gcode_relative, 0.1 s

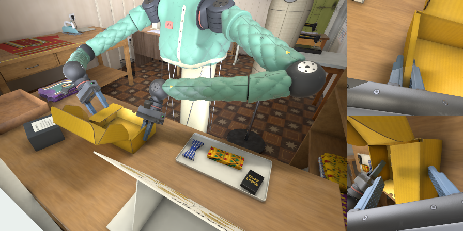R 737 65 949, 2 75 -67, 30 -64 -71, 84. L 688 279 884, 63 12 -76, 19 -98 0, 9. Base. Camera 1024 727 1390, -62 -52 -59, -65 76 0

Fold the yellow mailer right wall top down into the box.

T1 G91 G1 X0.9 Y-1.8 Z-2.5 A-0.1 B-0.2 C0.0 S78.5
T2 G91 G1 X0.0 Y0.0 Z0.0 A0.0 B0.0 C0.0 S0.0
